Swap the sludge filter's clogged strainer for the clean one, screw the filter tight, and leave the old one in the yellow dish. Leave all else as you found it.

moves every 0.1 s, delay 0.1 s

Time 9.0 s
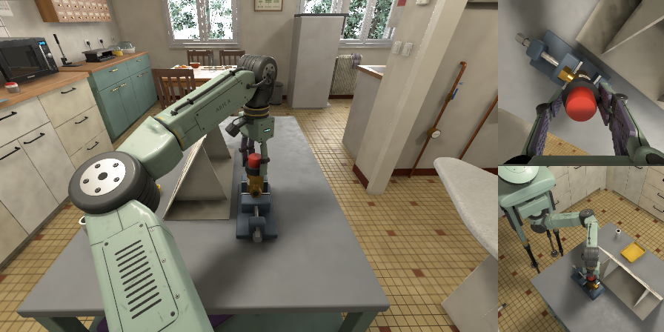C535 R506588380500600500442500581058e452557313

hold
R500500500500496500500
R500500500500479500500
R500500500500459500500e500492497
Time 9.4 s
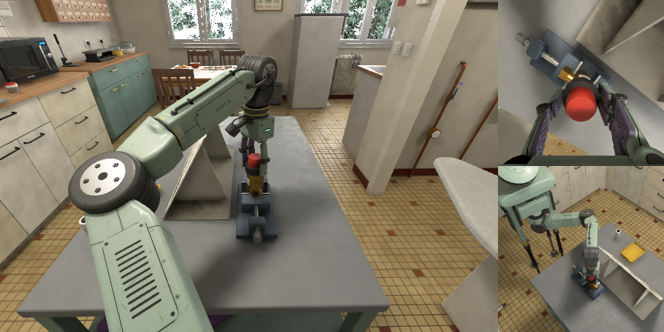C535 R506588380500600500438500578057e452556313

R500500500500448500500
R500500500500446500500e501489496
R500500500500448500500
R500500500500446500500e501488495
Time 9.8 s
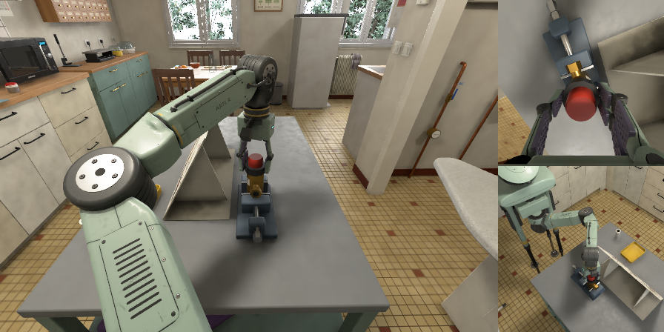C535 R506588380500600500401500517057e452552312

R500500500500447500500
R500500500500448500500e502488495
R500500500500447500500
R500500500500446500500
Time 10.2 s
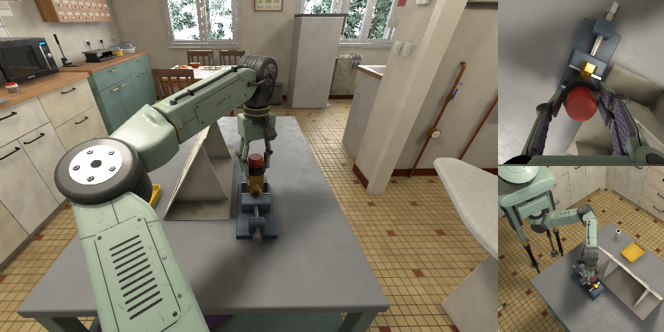C535 R506588380500600500417500444057e453548310

R500500500500446500500e500497498
R500500500500447500500
R500499500500447500500
R500499500500446500500e499501500
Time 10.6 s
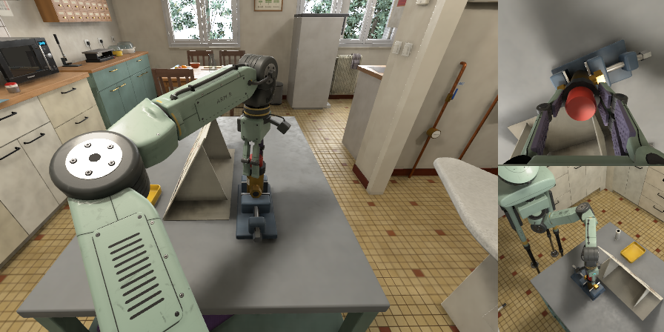C535 R506588380500600500480500402057e453545309

R500499500500448500500
R500499500500450500500
R500500500500468500500
R500500500500487500500
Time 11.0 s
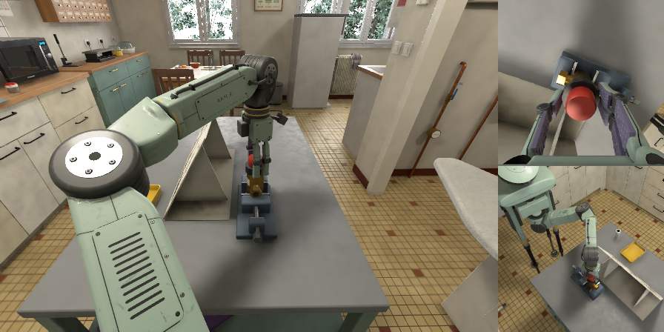C535 R506589380500600500550500413057e453545309

hold
hold
R500500500500500500511
hold
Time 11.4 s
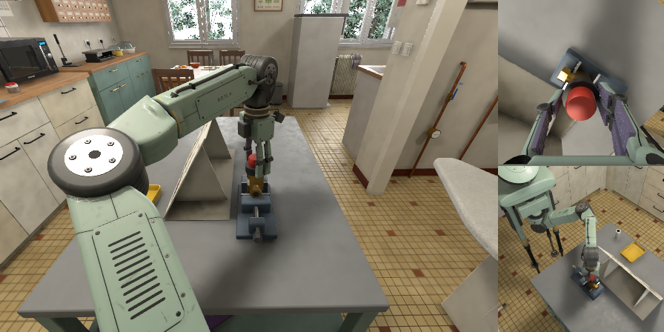C535 R506589380500600500553500415057e453545309

hold
hold
R500500500500504500500
R500500500500522500500
